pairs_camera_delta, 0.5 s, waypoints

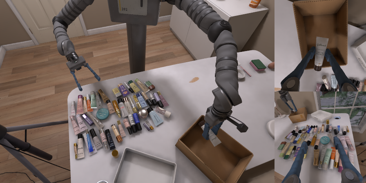R -274 -46 846, 56 83 -4, -78 51 -36, 100. L 345 198 696, 11 72 68, -89 37 -25, 36. Camera 818, -2 -59 -81

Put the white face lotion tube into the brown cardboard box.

R: position x=+0 y=+0 z=+0 rotation rx=+0.0 ry=+0.0 rz=+0.0 | L: position x=+7 y=+59 z=+77 rotation rx=-0.4 ry=+0.2 rz=-0.1 grip=-10
